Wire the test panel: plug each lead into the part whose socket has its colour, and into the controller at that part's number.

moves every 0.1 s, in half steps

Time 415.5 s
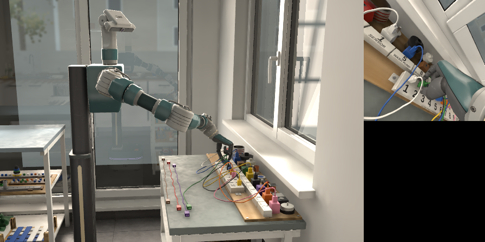C512 R558647696504598481600497506004t512534624i516560625m506545563r490543557l478542551e499579629

R498502498532500504500
R498500498522500501500
R498500498
hold
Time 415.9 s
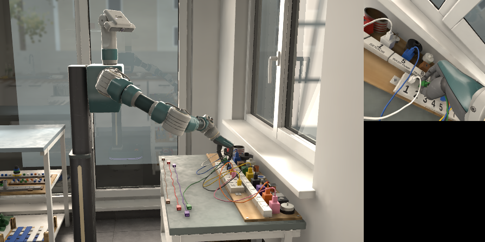C512 R558647696503600500600497505004t513534624i516560625m506545562r490543556l478542551e496580622

hold
hold
R498502502500506500500
R498504502500512500500t504517495i502483494r499500499
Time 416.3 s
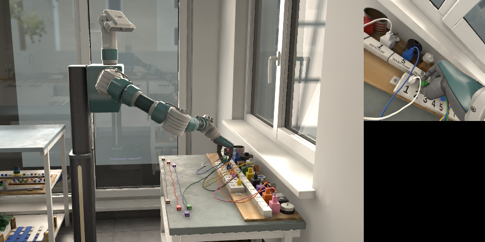C512 R558647696503600500600497505004t513534624i516560625m506545562r490543556l478542551e496580623

R496506502500512500500t504518494
R498506502500510498500
R496506500500500498500i503482493
R494508500500494500500
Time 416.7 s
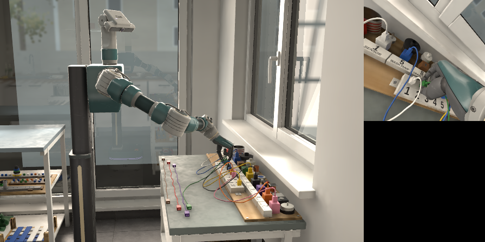C512 R558647696504600500600496498004t513534624i516560625m506545562r489543556l478542551e496581624

R496508500500504500500
R498508500500516500500
hold
R496510500498498500500e502496500
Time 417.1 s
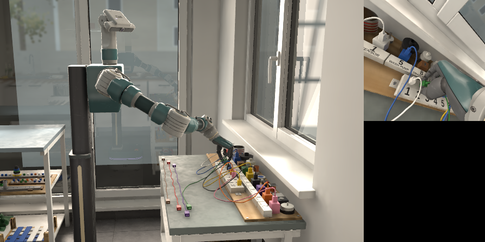C512 R558648696504600500600496493004t513534624i516560625m506545562r489543556l478542551e496582625

hold
R496508498500494500500
hold
hold
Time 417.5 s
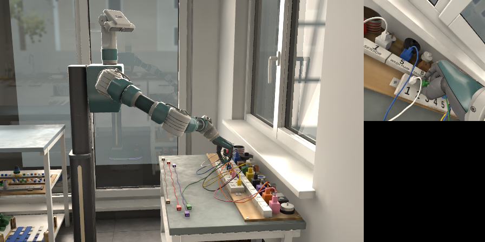C512 R558648696504600500600496497004t513534624i516560625m506545562r489543556l478542551e496581624

hold
hold
R496508500498498502500t504521493i504479492
R496508500498496502500t504524491i504477490
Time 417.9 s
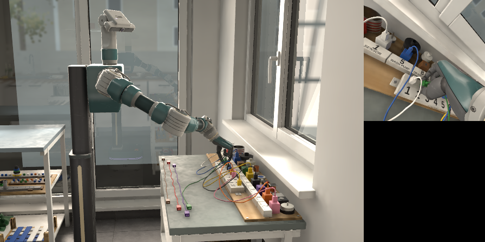C512 R558648696504600500600496497004t513534624i516560625m506545562r489543556l478542551e496581624

R494510498500500500500i504476490
R494512498500504500500i501476489
R494512500500500500500
R496514498498492500500
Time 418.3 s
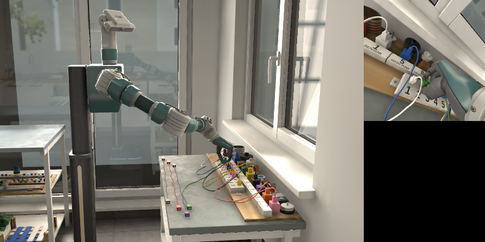C512 R558648696505600500600495498003t513534624i518560625m506545562r489543556l478542551e496581624

R498514496498488500500
R498516498500490502500
R498516498500500502500
R498518498500508502500
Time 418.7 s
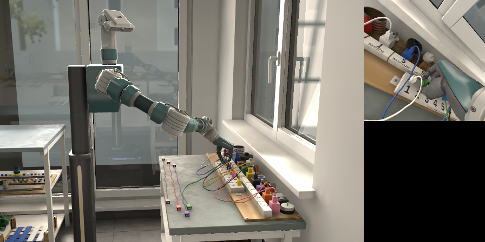C512 R558648696505600501600495503003t514534624i518560625m506545562r489543556l478542551e495581623

R498518498498508500500
R496518496498506500500
hold
hold
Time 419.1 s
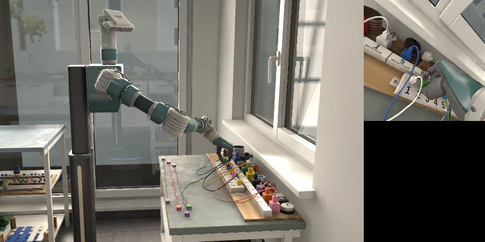C512 R558648696505600500600495498003t514534624i518559625m506545562r489543556l478542551e496582624

R496520496498510502500t505528488i503472487
R496522494500516502500t506533485i504468483
R496522494498508502500t506533484i505467482
R496524492498498502500t506534484
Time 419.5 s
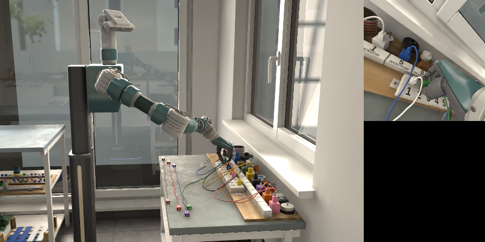C512 R558649696505600500600495492003t513535624i516559625m506545562r489543556l478542551e496583625

R496526492498494502500
R495528490498494502500
R497530490498498502500
R497526490498504500500
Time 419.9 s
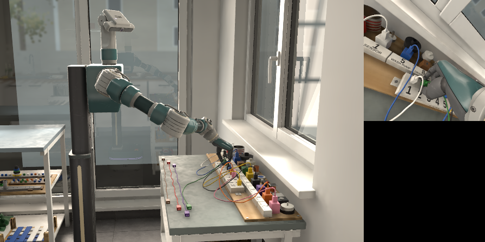C512 R558650696505600501600496496003t513534624i516559625m506545562r489543556l478542551e495583624

hold
hold
R497524490
R498514496t505529488i505472487
R498504502t505526489i505474488
